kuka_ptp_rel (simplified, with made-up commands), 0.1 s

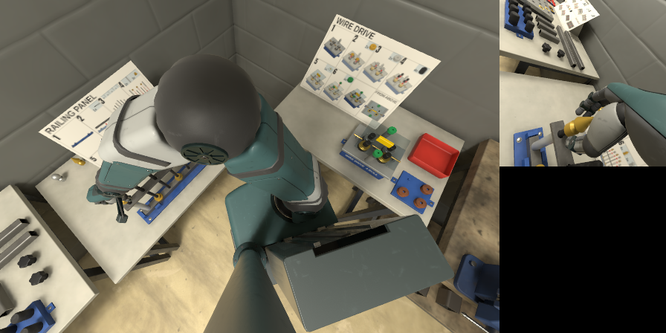R joints -72 24 116 0 -4, 224 532 222, 6 5 -100, 26 96 6, 39, tips 15 19 124, 25 73 125, 7 74 125. Torso joints 648. Base. Camera -6 158 814, 35 -10 -93, -28 -96 0

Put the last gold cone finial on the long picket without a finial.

GRIP(44.0)
